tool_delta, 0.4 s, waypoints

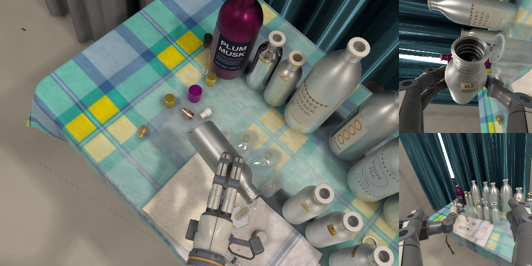R 180 436 -303, 11 7 99, 97 21 -12, 126, tips 0 -75 146, 12 74 147, -12 74 147. L 117 670 199, 26 7 96, 7 99 -9, 48, tips 0 33 145, 12 -32 147, -12 -34 147. Camera 830, 9 93 37, 100 -10 0

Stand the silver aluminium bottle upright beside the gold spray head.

R500500500500500500500 L498510501479500473485t500476492i500520495m500520496
